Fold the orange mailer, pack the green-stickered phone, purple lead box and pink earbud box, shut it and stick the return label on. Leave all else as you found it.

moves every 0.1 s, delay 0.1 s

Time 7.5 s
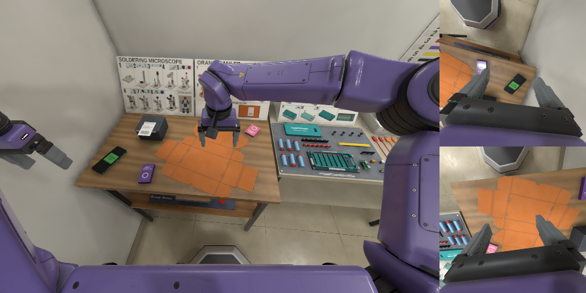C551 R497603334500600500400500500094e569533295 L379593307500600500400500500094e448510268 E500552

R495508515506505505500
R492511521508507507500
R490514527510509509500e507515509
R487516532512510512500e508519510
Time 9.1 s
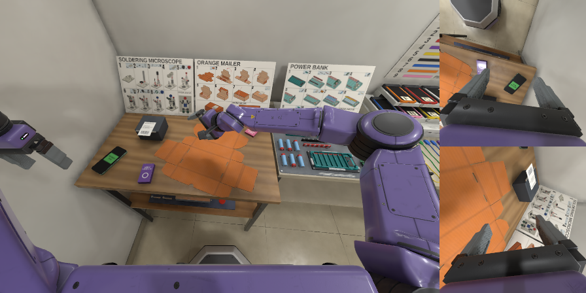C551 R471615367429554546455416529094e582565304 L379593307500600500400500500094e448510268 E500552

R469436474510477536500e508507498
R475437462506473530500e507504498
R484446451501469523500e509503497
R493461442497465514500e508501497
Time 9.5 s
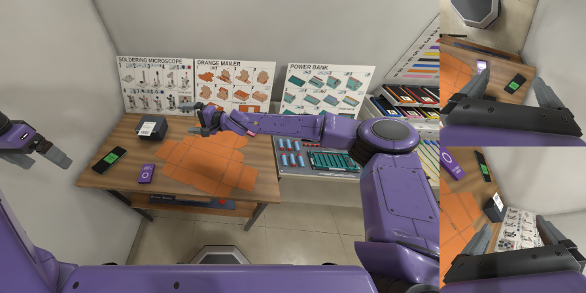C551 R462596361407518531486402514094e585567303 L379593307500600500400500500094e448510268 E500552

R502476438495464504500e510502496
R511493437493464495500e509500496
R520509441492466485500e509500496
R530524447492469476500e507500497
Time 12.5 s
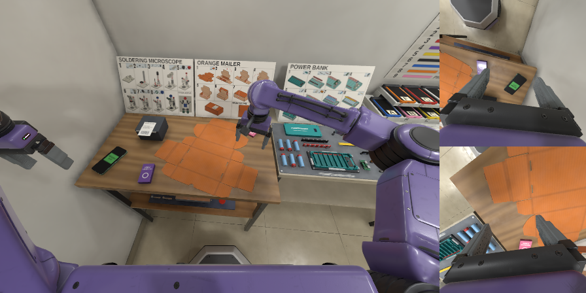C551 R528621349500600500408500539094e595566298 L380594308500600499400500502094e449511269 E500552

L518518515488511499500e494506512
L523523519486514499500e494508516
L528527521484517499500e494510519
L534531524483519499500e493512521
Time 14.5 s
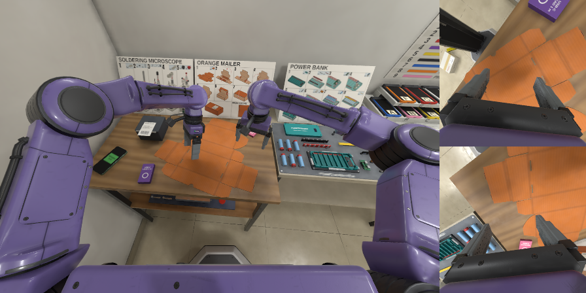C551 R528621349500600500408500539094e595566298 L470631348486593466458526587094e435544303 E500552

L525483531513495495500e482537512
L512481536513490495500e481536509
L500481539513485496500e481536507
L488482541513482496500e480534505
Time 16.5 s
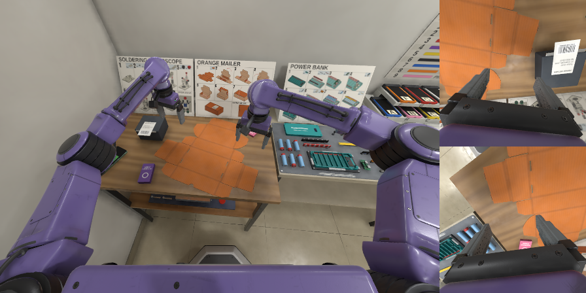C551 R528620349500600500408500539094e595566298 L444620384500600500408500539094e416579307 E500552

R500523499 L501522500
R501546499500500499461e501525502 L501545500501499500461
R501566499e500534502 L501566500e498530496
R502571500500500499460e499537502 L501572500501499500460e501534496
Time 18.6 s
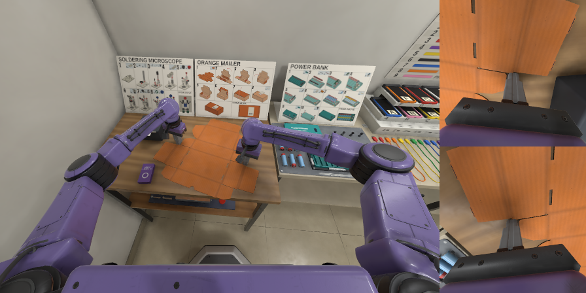C551 R528655346501600500406501533000e595582298 L445655376499600501406499533000e406596300 E500552

R512499489500490501500 L510499457499490499500e470506481
R511499489500490501500 L510500457499489498500
R511499489500490501500 L510500457499489498500
R510499489500490501500 L510500457499489498500
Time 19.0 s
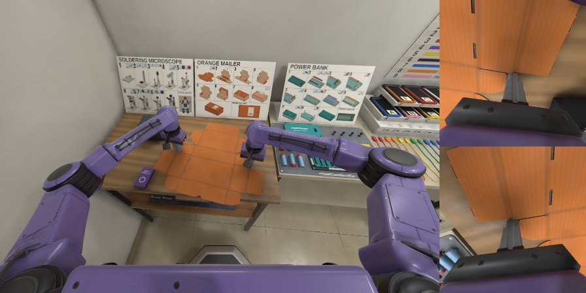C551 R532655343501600500403501523000e600583295 L447655363499600502403499522000e396597294 E500552

R509499489500490501500 L510499459499490499500e480499485
R507499491500492501500 L510499465499492499500e485500488
R505499493500494501500 L508500474499494499500
R502499495500496501500 L507500481499495498500
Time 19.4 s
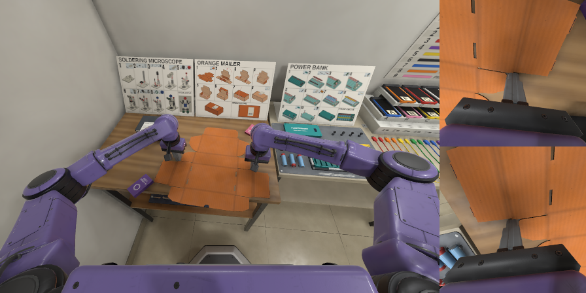C551 R536655340501600500401501513000e603583293 L449655351499600502401499513000e391597290 E500552

R501499497500497501500 L506500487
R500498499 L504498492
R500495500 L503495496499499499500
R500488501 L502488500
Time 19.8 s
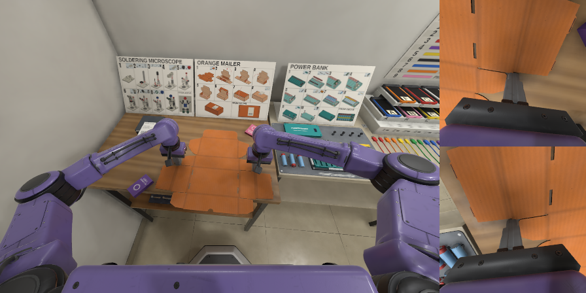C551 R537655339501600500400501509000e604583292 L450655347499600501400499509000e389597289 E500552

R501481502499501501500 L501481502499499498500
R504474504497505504500e506492496 L501478499499499493500
R506470504494510508500 L501479495499500486500
R509469505491514511500 L502484489498500480500e479502478
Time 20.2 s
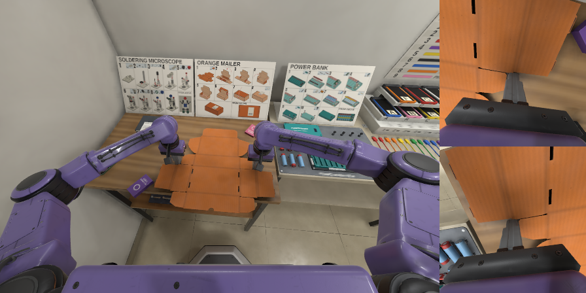C551 R537649340499600499401499511000e605580291 L450650347503600500400503509000e387594288 E500552

R510470505490517513500 L503487486498500476500e477505473
R509474505489518514500 L504489484498500474500e476505470
R507478504488519514510 L505490484498500473500e477504469
R504481503488520514507 L505491483498500473500e478504468
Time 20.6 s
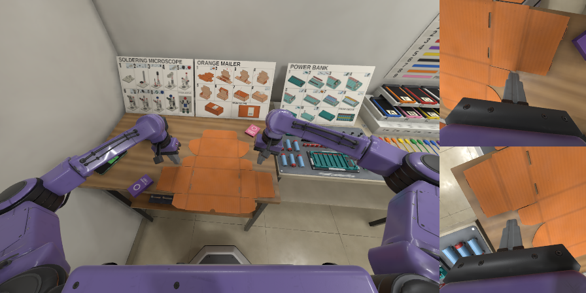C551 R540640341485598490405488529000e609578288 L451646343527596498404527509000e380596279 E500552

R502483503488520514503 L506492482498500473500e481504469
R501483502488520514500 L507494480498500473500
R502484502488519515506 L507495479498500473500
R502484502488519515500 L508496479498500473500
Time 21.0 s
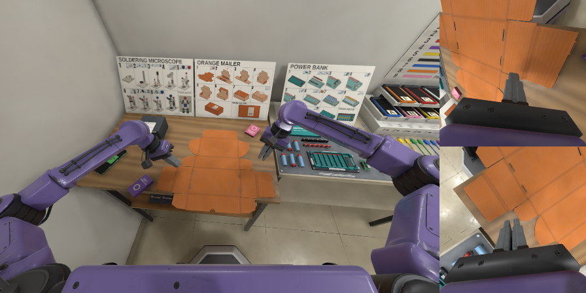C551 R541635342467593483416480551011e612578285 L453643337554584496416554508000e374597270 E500552

R502484502488519515505 L508496479498500473500e486495474
R502484502488520514500 L508497479497500473500
R502484502488519514504 L508497479497500473500
R502484502488520514500 L508497478497500473500
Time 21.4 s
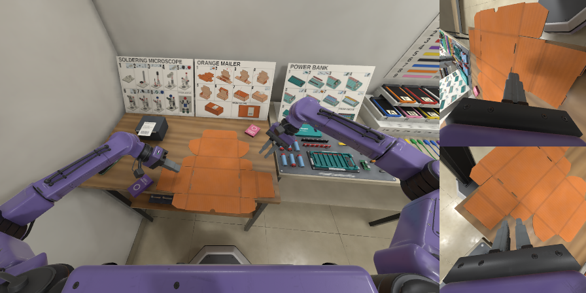C551 R542630343449584480433476570020e615578282 L455642330575565494435576506000e370595262 E500552

R502484502488519515504 L508496476498499473500
R502484502488520515500 L508496463500495475500
R502484502488519515504e511505484 L509495449501490477520
R501484502488519514500e511505483 L509496437502486479500
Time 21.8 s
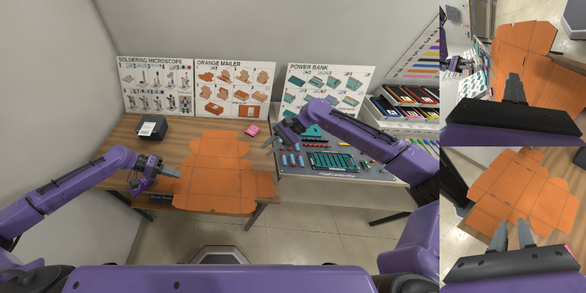C551 R542625343433572483453477585028e618578277 L458641321591541495459591504000e367593253 E500552

R501484501488519514504e511506482 L507497433502484480521
R501483501488520514500 L505503435502483480500
R502484502488520514505 L501512442502483480500
R502484503488520514500 L499526454502483482500
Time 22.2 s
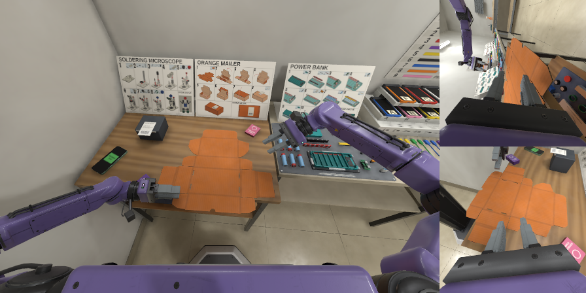C551 R543620344420559490475483595038e621580272 L460641301597520511480598500036e363580242 E500552

R502484503489519515504 L497536466502484484500
R502484503489519515500 L498538480501488487500
R502485502489518514504 L499533489501492491500
R502488501491514511500 L500522496
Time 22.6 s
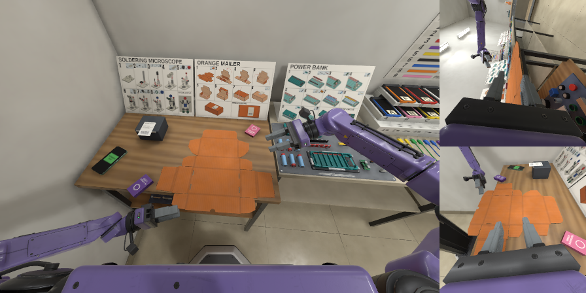C551 R543615345411545501498493600046e625580266 L460651291596503527497600500036e364587241 E500552

R501493501494510507500
hold
hold
R500499500
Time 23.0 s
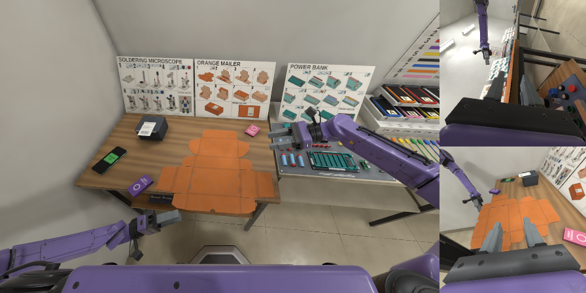C551 R544613345408538508509500600045e626580263 L460655290596500529500600500036e364590241 E500552

hold
hold
hold
R499500502494499501500 L510500511500499500500
R498500504489499501500 L519500521
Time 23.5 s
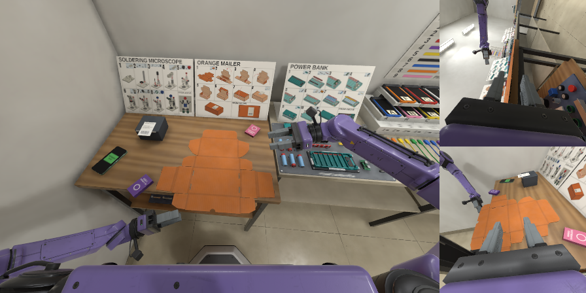C551 R544612345408538508509501600045e626580263 L460655291596500529500600500036e364591241 E500552

R497500507484498502500 L525500529500498500500
R496500508482498502500 L524500530
R496500508481498502500 L519500524
R496499507481499502500 L513499517500499500464
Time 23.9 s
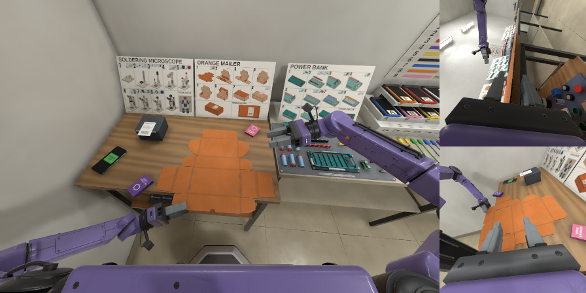C551 R543612347407536500507519598045e623580269 L467655299595500530500600500036e367598244 E500552

R496499507481499502500e489505518 L507499510
R497500507481499502500
R497500507481498502500
R497499507482498502500 L500499501
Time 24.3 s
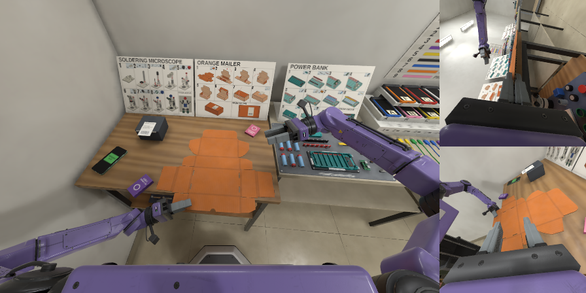C551 R542612349406533491505539592045e619581275 L469655302595500531500600501006e367600245 E500552

R496499507482498502500 L500491500503500500500
R496499507482498502500 L500481499506500500500
R496500507481499502500 L500472498513500499500
R497500507481499502500 L500468497519500498500
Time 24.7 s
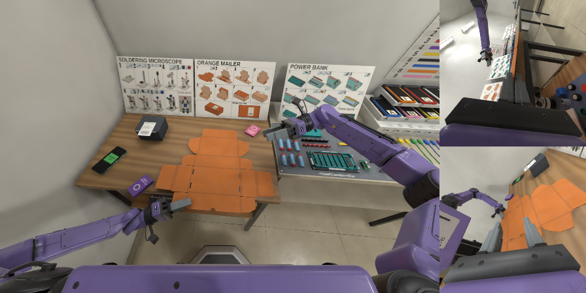C551 R540612352406529483502557582045e615582281 L469650302595498531500600506006e366597245 E500552

R497500508481499502500 L500472496524500498500
R497500507481498502500 L500479496526500498500
R496500508481498502500 L500488497527500498500
R496499507482498502500 L500495498527500498500
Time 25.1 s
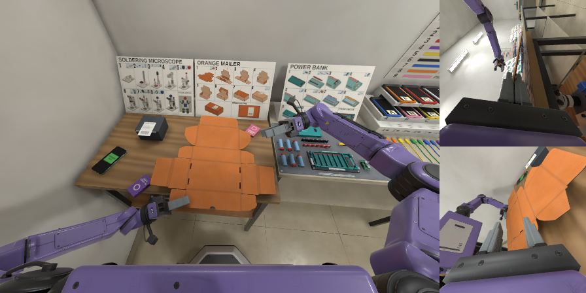C551 R540612354405523477500571571045e611583285 L469643301595490530501596528006e366596244 E500552

R496499507482499502500 L500501498527500498500
R496500507483499502500 L500504499525500498500
R497500505487499502500 L500504499519500498500
hold
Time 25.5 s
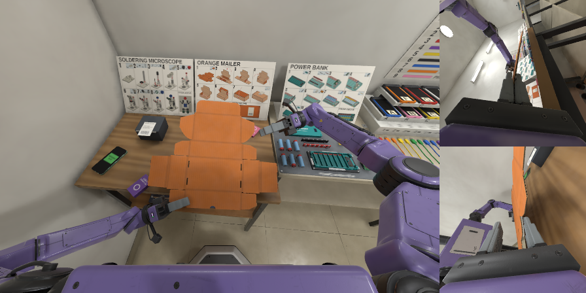C551 R538612356405515471497584554045e605584291 L469644300595479525504583556006e368601245 E500552

R500500501
R500499500499500500500
hold
hold
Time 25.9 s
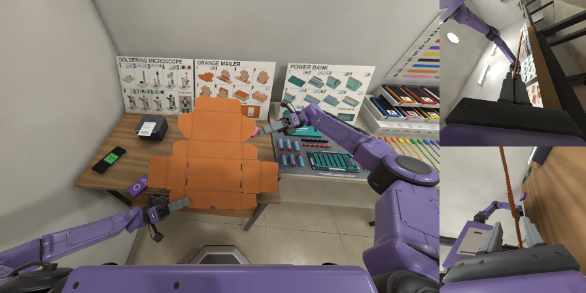C551 R538612356405514470496585552045e604585292 L469644300594478524504581559006e368602245 E500552

R500500500
hold
R497501499
R481505496500499501500
R463509491500498502500
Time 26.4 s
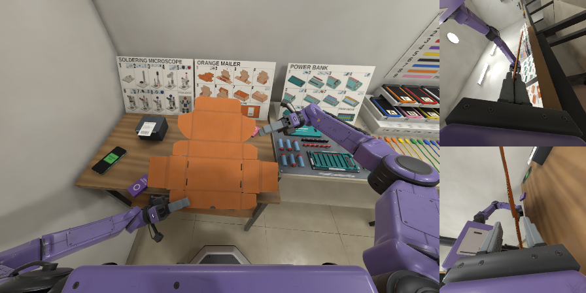C551 R537612356405514470496585552045e603585292 L469644300595478524504581559006e368602245 E500552

R450511487
R447509485
R453507485
R462505487
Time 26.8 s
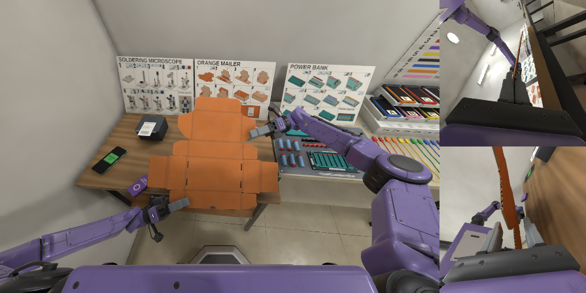C551 R522615352406512468494585552045e602586294 L469644300594478524504581559006e368602245 E500552

R474503491
R484501495
hold
hold
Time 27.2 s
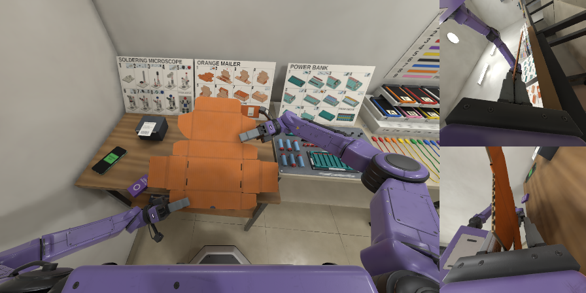C551 R515616350406512469494585552045e601585294 L469644300594478524504581559006e368602245 E500552

hold
R500500499500500500460
R500500500500500500460
R500500500500500500460
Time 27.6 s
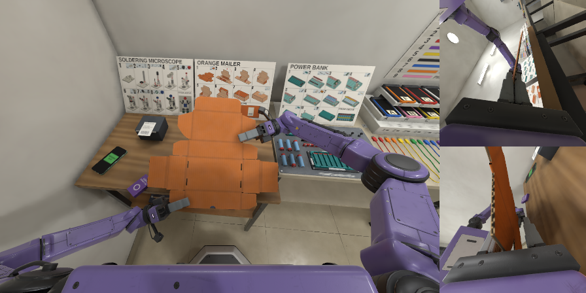C551 R515616350406512469494585552028e601585294 L469644300594478524504581559006e368602245 E500552

R500500500500500500487
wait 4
R501497496508502499500 L500498498494501500500
R502495493516503498500 L500497497486501501500
R502493491523504497500 L501495497480500501500
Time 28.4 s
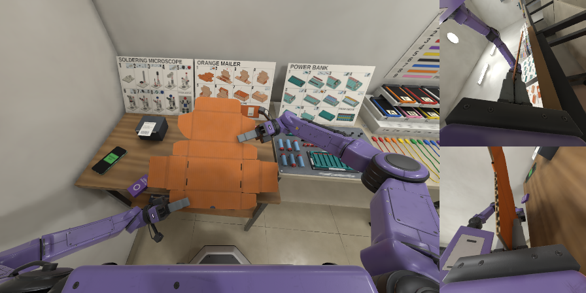C551 R515616349406513470494584554006e603584293 L469644300595479524504582557006e368601245 E500552

R502492490526504497500 L501494498478500502500
R502493492527504496500 L502494501477500502500
R502494495527503496500e518493484 L503494505476500501500
R501495498527502495500 L505494509476499501500
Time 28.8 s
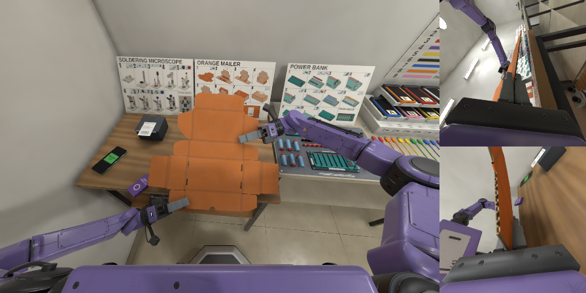C551 R516614347405523480500566575006e610580287 L469642300595487529502593536006e366595244 E500552

R502496500527501495500 L507493513476499501500
R502498503527500495500 L508492517476498501500
R502500505527499495500 L509492520475498501500
R503505508527499496500 L510492524474497501500
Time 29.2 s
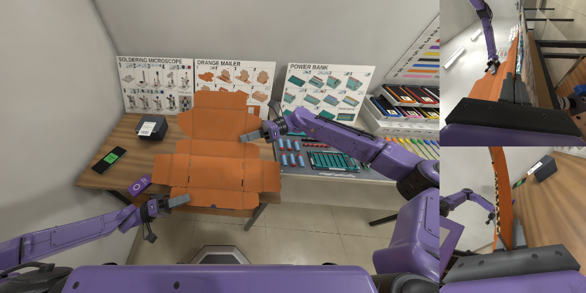C551 R517612348406533490505542591006e613578284 L471640303595496531501599511006e365592245 E500552

R504508511526498497500 L511492527474497501500
R505511513526498499500 L512492529473497501500
R505514513526497499500e502512496 L512492529473496501500
R506516513526498500500 L511492529472497501500
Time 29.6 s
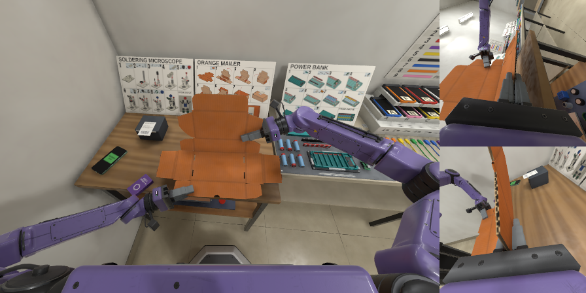C551 R519614351407538498504514599006e614579282 L474638310594506532500599484006e365592248 E500552

R506516511526498500500 L511492529472497501500
R506517509526498500500 L510493528473497501500
R505517506527498500500 L509494526474497501500
R504515501527498500500 L507495523475498501500
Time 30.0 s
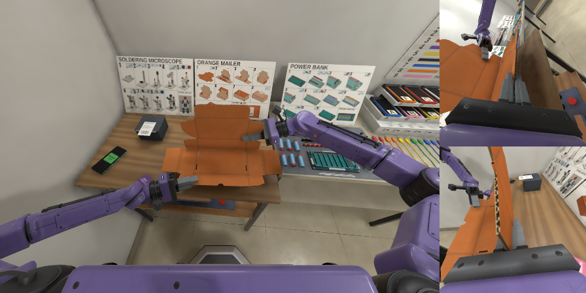C551 R521619355408538507502486599006e615583280 L477636319594516531499590456006e367591254 E500552

R502513497527498501500 L505495519477498501500
R501510493527498501500 L504496515479498501500e504492517
R501510490526499501500 L503497512480498500500
R500510488527499501500e509516480 L502497509481499500500
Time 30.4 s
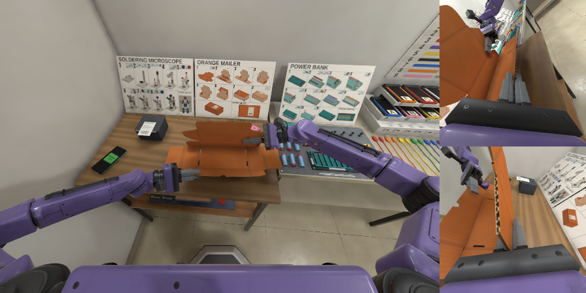C551 R522623355408536516501461592006e617586277 L479634324593523528499579438006e367589259 E500552

R500511486526499501500e509517479 L502498508482499500500
R499511487527499501500e507519480 L501498506486499501500
R499510487527499501500 L501499504490500501500
R499510489527499500500 L501500502
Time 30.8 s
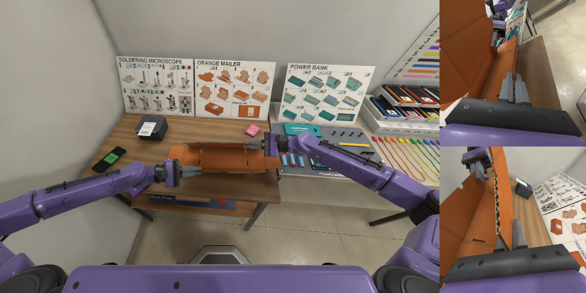C551 R522627351408529526500434575006e621592269 L479633326593528524500565424006e368586263 E500552

R499509489527499500500
R499510491527499500500
R499510492526499501500
R498508494519499501500
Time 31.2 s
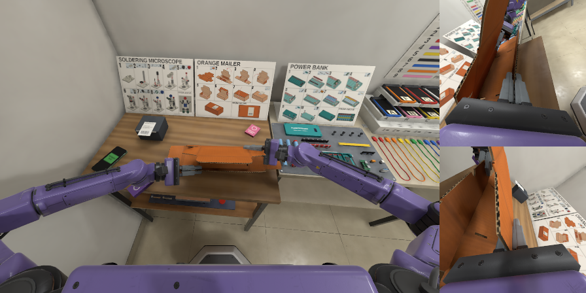C551 R522630348408521533500415553006e622597264 L479633326593530523499562422006e368586264 E500552

R498505496512499501500 L502499500500500499500
L502499500
hold
hold
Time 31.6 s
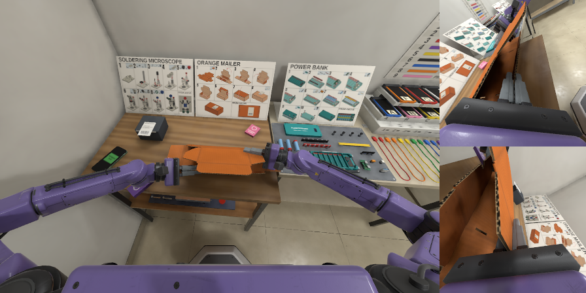C551 R522631347408516536500409541006e621599262 L479634327592530524500562422006e368586263 E500552

hold
hold
R498500499499498500500
R498498501492498500500 L502499500498501499500
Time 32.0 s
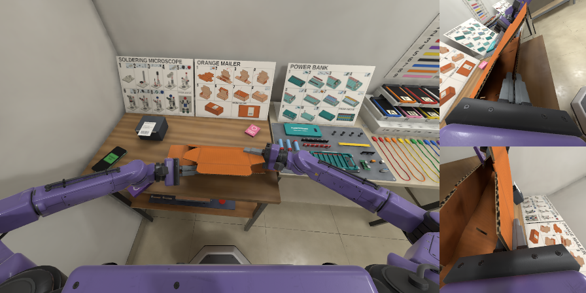C551 R522631347408516536500409541006e621599262 L479634327592530524500562422006e368586263 E500552

R498496503485498501500 L502500501496501499500
R498494506478499501500 L502500502494501499500
R498493507475499501500 L501501502494501499500
R498493507473499501500e496486517 L501502503493500500500
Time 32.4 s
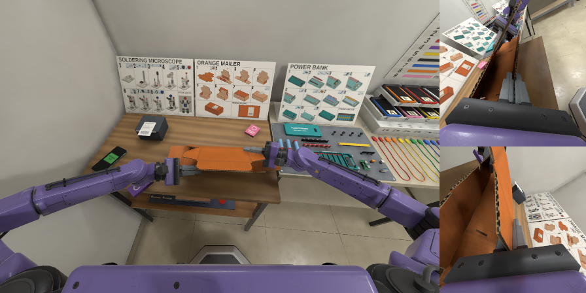C551 R522630348408521533500416554006e621595266 L479633327593530522500559419006e369585264 E500552

R498493507473499501500 L501503503493500500500
R499495509473499501500 L501505504490500501500
R499497511473499500500 L501507505486500501500
R498500513472499500500 L501509506483500501500
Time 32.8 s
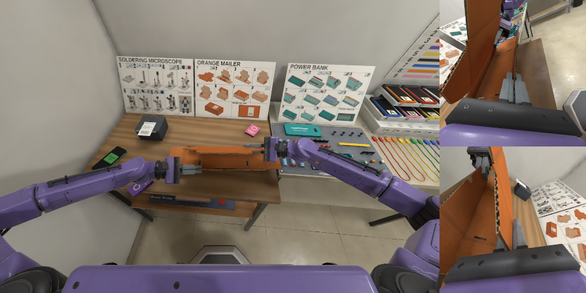C551 R522629351408529526501435576006e620591271 L479634327593531519500553415006e370585267 E500552

R498502514472499500500 L500511506482500501500
R498504515472500501500 L500512506482499501500
R498506516472500501500 L500513506482499501500
R499507516472500501500e480500525 L500513507481499501500
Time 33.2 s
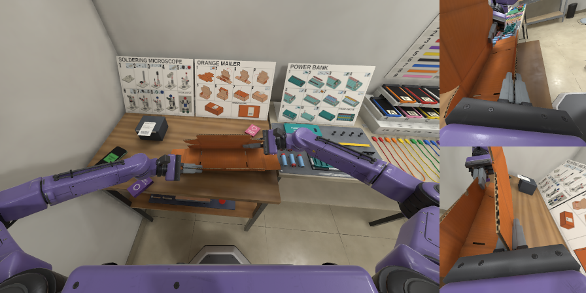C551 R522629355408535516500459591006e615589279 L479637329593534513500536407006e372584271 E500552

R499509517472500500500e478502525 L501514507481500501500
R499511517472500500500 L501515507481500501500
R499511517472500500500 L501515507482500501500
R499511517473500500500 L500513506483500502500
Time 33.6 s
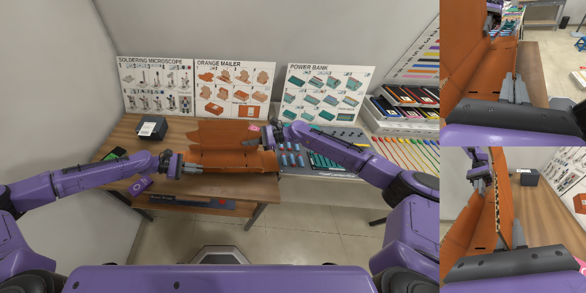C551 R522633361408538505500488599006e608589287 L479641331593535506500517401006e374584276 E500552

R499509517474500500500 L500511505486500502500
R500507514480500500500 L500508504489500502500
R504505509486500499526
R517503504
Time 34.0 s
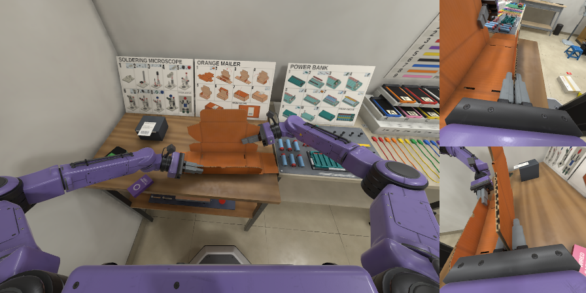C551 R522635366407536495500513599007e600590293 L479644333593537500500503400006e377584280 E500552

R533499501
R552497499
R562495495e520497484
R557492486
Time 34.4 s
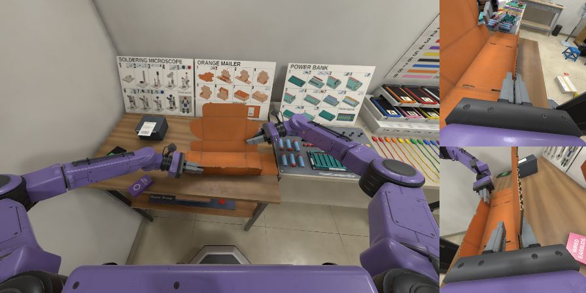C551 R533635366407537494500517599032e604589291 L479645333593538500500501400006e377584280 E500552

R542489474500500499500
R519488459503499492500
R498490448505498485500
R477494444507498481500
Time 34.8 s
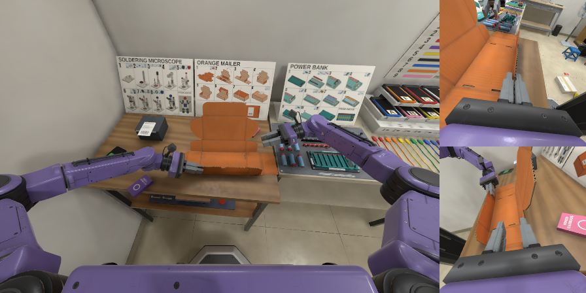C551 R545632358409541495501516599032e615584281 L479645333593538500499501400006e377584280 E500552

R461498446507498480500e522480472
R450501450508498481500e512484484
R444502455508498481500e504487495
R439505463508498481500
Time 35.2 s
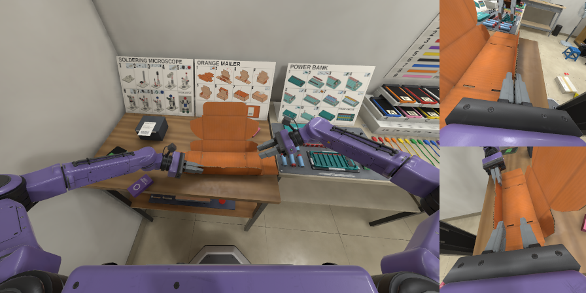C551 R534632342420560497502508600032e620578274 L479645333593538500500501400006e377584280 E500552

R439507471507498482497
R453506482505498487500
R471504490503499492500
hold
